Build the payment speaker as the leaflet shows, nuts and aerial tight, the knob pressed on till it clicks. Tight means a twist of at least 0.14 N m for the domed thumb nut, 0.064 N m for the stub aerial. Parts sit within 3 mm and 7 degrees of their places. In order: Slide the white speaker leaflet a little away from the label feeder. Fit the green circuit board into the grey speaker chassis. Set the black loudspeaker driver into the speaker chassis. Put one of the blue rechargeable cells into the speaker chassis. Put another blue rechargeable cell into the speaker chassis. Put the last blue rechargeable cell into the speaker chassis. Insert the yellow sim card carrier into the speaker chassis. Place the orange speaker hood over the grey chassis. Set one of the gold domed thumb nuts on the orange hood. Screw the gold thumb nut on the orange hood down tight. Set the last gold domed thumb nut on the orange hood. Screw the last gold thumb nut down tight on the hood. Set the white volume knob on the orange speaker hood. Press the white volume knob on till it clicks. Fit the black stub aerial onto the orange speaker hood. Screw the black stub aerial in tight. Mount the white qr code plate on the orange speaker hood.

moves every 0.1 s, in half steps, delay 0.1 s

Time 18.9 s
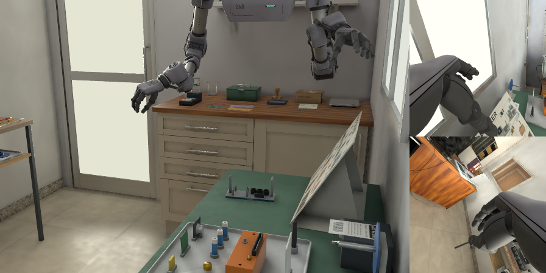C515 R429583666455589503433469433017t515531625i522563625m505562625r489540566l473537560e480525758 L607525574473577442451541577096t515513623i526394624m505393625r484394622l460398603e618544690

B494466541
B494462546
B494460549
B494456554
B494453557
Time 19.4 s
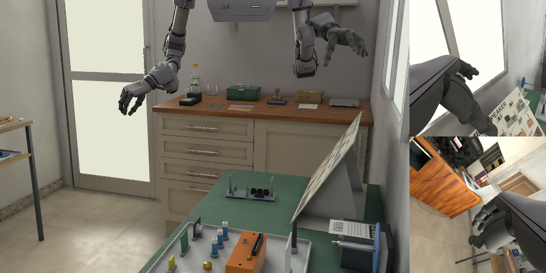C515 R417583653456589495445469423017t515531625i522563625m505562625r489540566l473537560e451525752 L608525593484577439439541568096t515513623i526394624m505393625r484394622l460398603e599544709

B494449561
B493448563
B493446567
B493443570
B493440572
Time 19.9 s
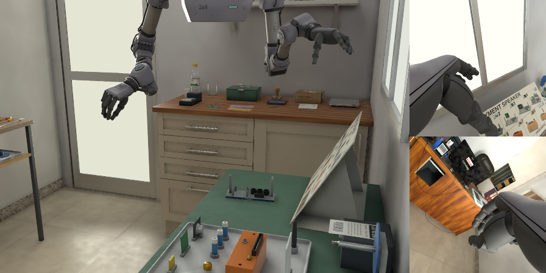C515 R405584631458589485466469411017t515531625i522563625m505562625r489540566l473537560e413525734 L605525619499577437424541551096t515513623i526394624m505393625r484394622l460398603e567544729

B493438574
B493435579
B492435580
B492433581
B492432583
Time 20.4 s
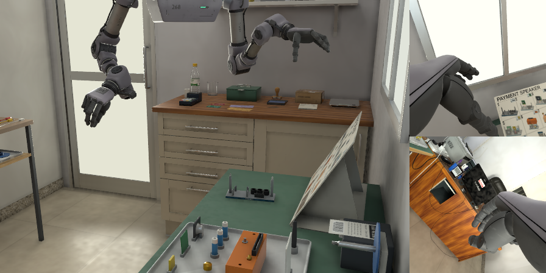C515 R398584601464589473493469405017t515531625i522563625m505562625r489540566l473537560e375525701 L593525647517577439413541527096t515513623i526394624m505393625r484394622l460398603e523544742

B493431584
B493430586
B492429586
B492429586
B492430585
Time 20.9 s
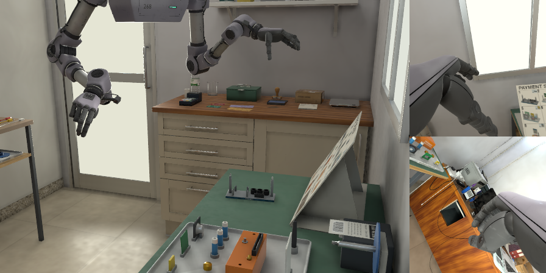C515 R400583567475589463523469408017t515531625i522563625m505562625r489540566l473537560e347525655 L570525673536577448409541497096t515513623i526394624m505393625r484394622l460398603e474544741

B492429587
B492429586
B493430585
B493430584
B492433582
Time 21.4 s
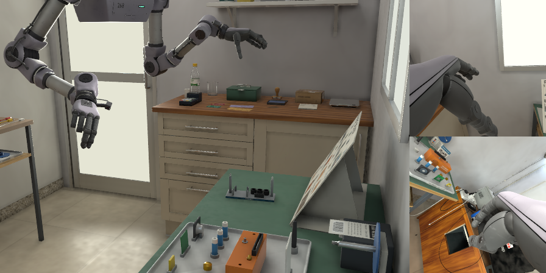C515 R414583535488589457552469420017t515531625i522563625m505562625r489540566l473537560e335525602 L541525690551577462414540468096t515513623i526394624m505393625r484394622l460398603e428544724

B492433581
B493435578
B493436578
B493439575
B493441573
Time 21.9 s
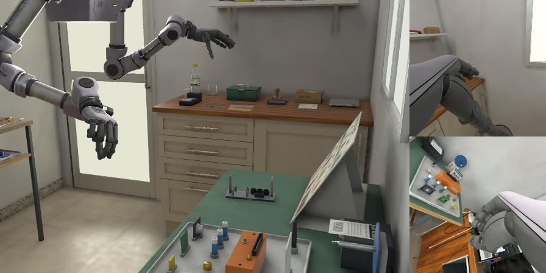C515 R435583511501589455573469440017t515531625i522563625m505562625r489540566l473537560e340525552 L510525697560577479428541444096t515513623i526394624m505393625r484394622l460398603e392544696

B493442571
B493445566
B493447564
B493451560
B494454557
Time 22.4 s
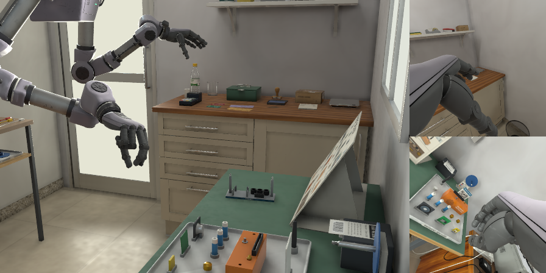C515 R458583497513589457586469460017t515531625i522563625m505562625r489540566l473537560e355525512 L483525695563577495445541427096t515513623i526394624m505393625r484394622l460398603e370544665

R500500500 B494458552
B494460549
B494463545
B495467540
B496470536
